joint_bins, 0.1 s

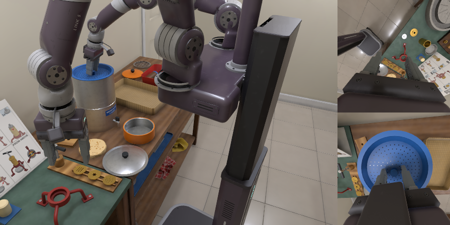R joints -16 68 14 45 0 40 0, 639 -23 1058, 23 6 -97, 27 -96 0, 42. L joints 72 13 35 105 0 27 -125, 166 507 1149, 0 0 -100, 80 60 1, 66. Torso joints 938. Base. Camera -257 784 1579, 42 -73 -54, -85 -52 3

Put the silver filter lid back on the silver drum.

128 125 128 130 128 129 128 114 128 128 128 128 128 128 128 178 128 128 128 128
